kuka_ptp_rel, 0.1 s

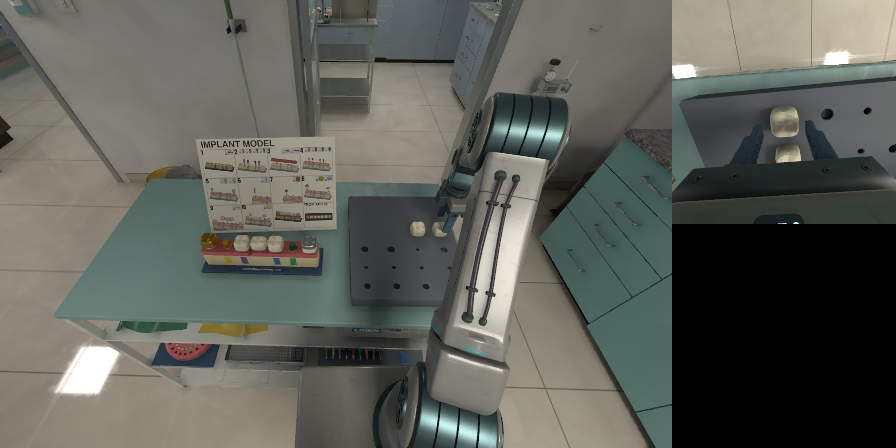R joints 17 41 -4 94 4 45 -112, 579 -190 93, 0 1 -100, -100 3 0, 56. Torso joints 586. Base. Camera 2 149 735, 66 -1 -75, -2 -100 0

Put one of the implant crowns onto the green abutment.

PTP_REL {A1 0.10, A2 0.39, A3 0.13, A4 0.14, A5 -0.05, A6 -0.57, A7 -0.21}
